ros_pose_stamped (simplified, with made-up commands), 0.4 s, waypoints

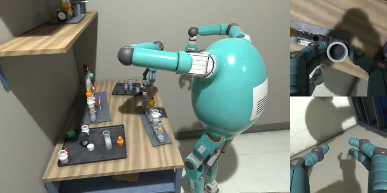R 397 -249 205, 0 0 -100, 87 50 1, 38, tips 0 -28 145, 12 27 147, -12 27 146. L 376 235 199, 9 33 -94, 95 -30 -1, 33, tips 0 25 144, 12 -27 146, -12 -24 146. Base. Camera -472 1001 745, 65 -58 -49, -67 -74 -3
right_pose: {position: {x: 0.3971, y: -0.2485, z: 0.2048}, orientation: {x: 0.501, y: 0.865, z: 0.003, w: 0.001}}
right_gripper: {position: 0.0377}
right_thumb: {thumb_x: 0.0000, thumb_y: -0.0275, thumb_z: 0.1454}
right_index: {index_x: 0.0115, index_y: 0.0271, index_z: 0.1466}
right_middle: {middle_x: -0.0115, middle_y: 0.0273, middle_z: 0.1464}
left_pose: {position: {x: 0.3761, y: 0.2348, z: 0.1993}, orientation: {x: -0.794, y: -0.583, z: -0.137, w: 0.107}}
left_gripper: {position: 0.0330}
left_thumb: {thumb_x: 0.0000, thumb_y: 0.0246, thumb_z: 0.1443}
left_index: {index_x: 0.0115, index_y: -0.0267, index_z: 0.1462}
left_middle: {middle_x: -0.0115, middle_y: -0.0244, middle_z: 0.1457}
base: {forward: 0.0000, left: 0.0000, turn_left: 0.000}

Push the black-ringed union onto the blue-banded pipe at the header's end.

right_pose: {position: {x: 0.3968, y: -0.2479, z: 0.2043}, orientation: {x: 0.501, y: 0.865, z: 0.003, w: 0.001}}
right_gripper: {position: 0.0373}
right_thumb: {thumb_x: 0.0000, thumb_y: -0.0274, thumb_z: 0.1454}
right_index: {index_x: 0.0115, index_y: 0.0270, index_z: 0.1466}
right_middle: {middle_x: -0.0115, middle_y: 0.0272, middle_z: 0.1465}
left_pose: {position: {x: 0.3758, y: 0.2295, z: 0.1980}, orientation: {x: -0.795, y: -0.583, z: -0.134, w: 0.104}}
left_gripper: {position: 0.0180}
left_thumb: {thumb_x: 0.0000, thumb_y: -0.0052, thumb_z: 0.1305}
left_index: {index_x: 0.0115, index_y: 0.0003, index_z: 0.1362}
left_middle: {middle_x: -0.0115, middle_y: -0.0005, middle_z: 0.1367}
